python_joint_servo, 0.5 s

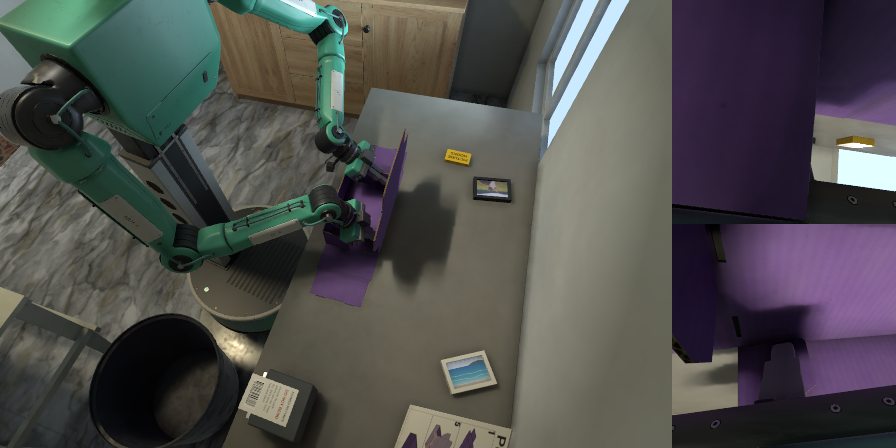R joints 18 3 -41 88 6 -66 20, 594 33 853, 50 26 -83, -39 92 5, 0. L joints 29 44 -76 108 -13 -68 90, 545 220 861, 77 10 -63, -13 99 0, 2. Torso joints 798. Base. Camera 817 -454 1812, -30 43 -85, 89 45 -9
right.servo_j([0.314, 0.058, -0.711, 1.540, 0.103, -1.160, 0.348])
right.gripper.move(0.000)
left.servo_j([0.514, 0.772, -1.319, 1.892, -0.220, -1.178, 1.573])
left.gripper.move(0.002)
torso.move(0.798)
base.move(0.000, 0.000, 0.000)

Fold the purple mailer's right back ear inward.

right.servo_j([0.267, 0.199, -0.548, 1.723, 0.471, -1.333, 0.277])
left.servo_j([0.513, 0.774, -1.317, 1.882, -0.217, -1.165, 1.575])
left.gripper.move(0.000)
